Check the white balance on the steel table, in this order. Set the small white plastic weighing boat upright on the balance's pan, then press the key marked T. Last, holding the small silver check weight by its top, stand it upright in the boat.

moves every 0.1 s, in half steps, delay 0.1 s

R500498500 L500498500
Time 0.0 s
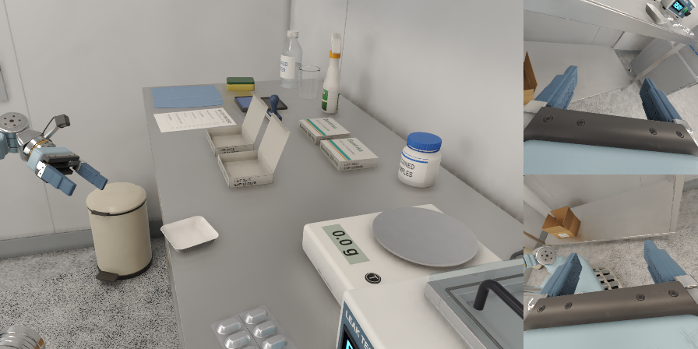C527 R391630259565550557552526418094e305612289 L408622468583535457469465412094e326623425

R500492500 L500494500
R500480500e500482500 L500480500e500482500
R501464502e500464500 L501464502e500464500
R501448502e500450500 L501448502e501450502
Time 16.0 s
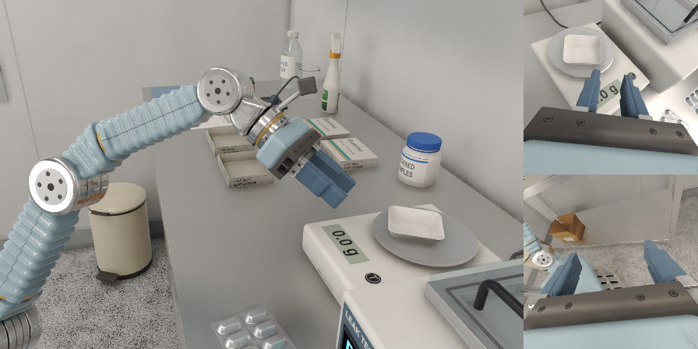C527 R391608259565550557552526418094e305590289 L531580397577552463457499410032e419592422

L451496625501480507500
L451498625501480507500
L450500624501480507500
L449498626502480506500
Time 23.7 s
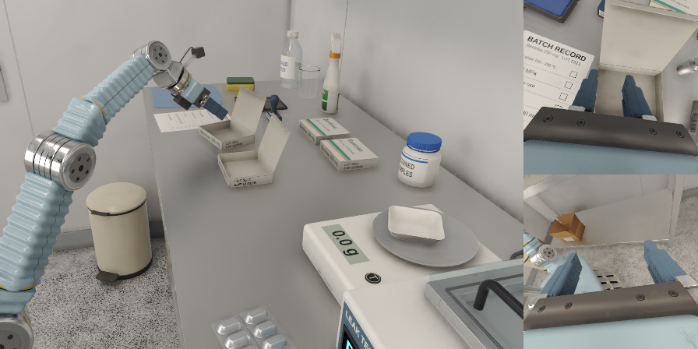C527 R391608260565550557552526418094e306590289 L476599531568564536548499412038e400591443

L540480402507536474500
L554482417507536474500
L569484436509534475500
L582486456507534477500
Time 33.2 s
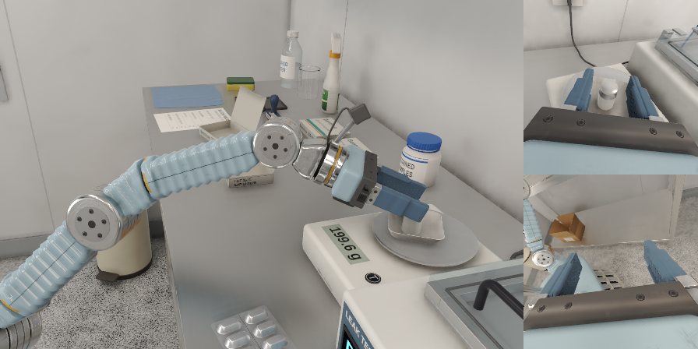C527 R391608259565550557552526418094e305590289 L562585397593531478477500403050e436603413

L463454508500506500500
L445442511500508500500
L433440512500510500500
L424444514500512500500
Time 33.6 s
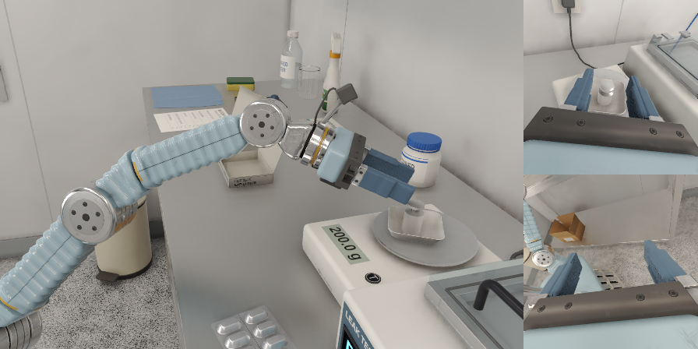C527 R391608259565550557552526418094e305590289 L553576399591531473472501404050e431600416

L427454514498512501500
L434460514498510501500
L447468511500508500500
L458474508500508500500
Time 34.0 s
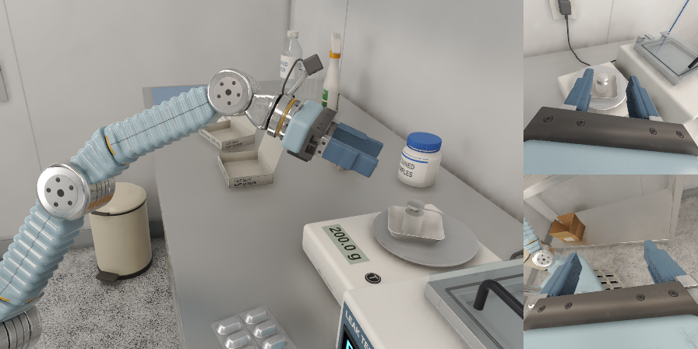C527 R391608259565550557552526418094e305590289 L542569401590531468466500406050e423595420

L471482505
L485490504
L494496502
hold
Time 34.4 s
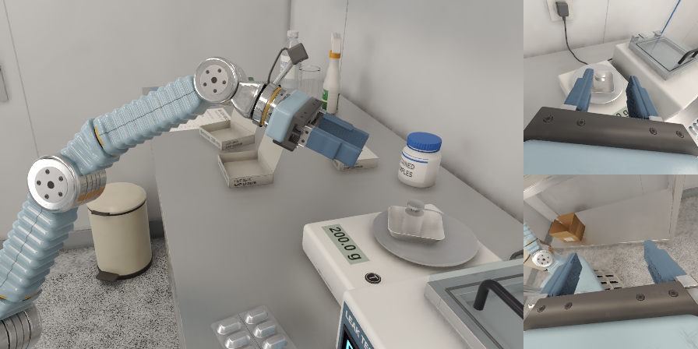C527 R391608259565550557552526418094e305590289 L537566402589531465463500407050e419592423

hold
hold
hold
hold
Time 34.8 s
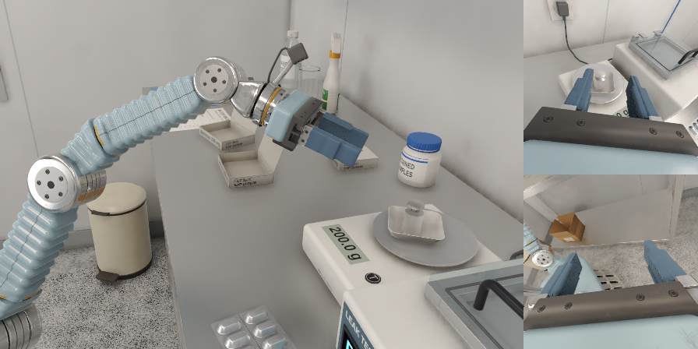C527 R391608259565550557552526418094e305590289 L537566402589531465463500407050e419592423

hold
hold
hold
hold
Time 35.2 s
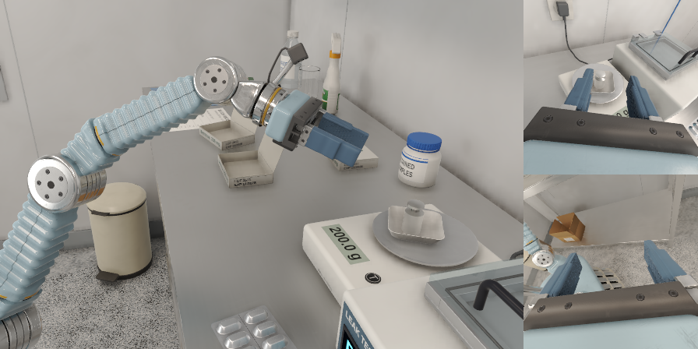C527 R391608259565550557552526418094e305590289 L537566402589531465463500407050e419592423

done
